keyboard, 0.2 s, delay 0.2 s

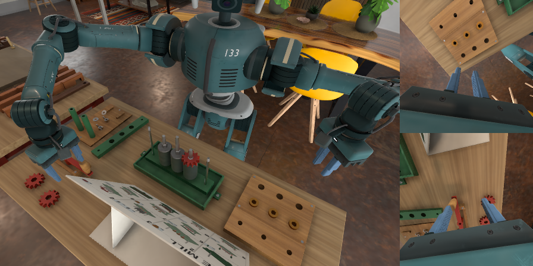R -362 545 373, 0 100 0, -46 0 -89, 70. L 338 446 330, -1 100 -1, -22 1 98, 27. Base. Camera 1475, 3 72 70, 100 -5 0

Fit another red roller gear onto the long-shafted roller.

R> a28 f20 s11
